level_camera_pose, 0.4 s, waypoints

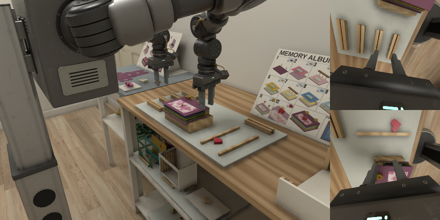R 136 391 901, 0 100 0, -69 0 -72, 43. L -34 379 1149, 0 100 0, -84 0 -55, 36. Base. Camera 512, -2 41 91, 100 5 0
R534598475500600500431500428043 L491595537500600500416500445036 B500500500

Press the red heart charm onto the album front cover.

R536600468500600500503500400043
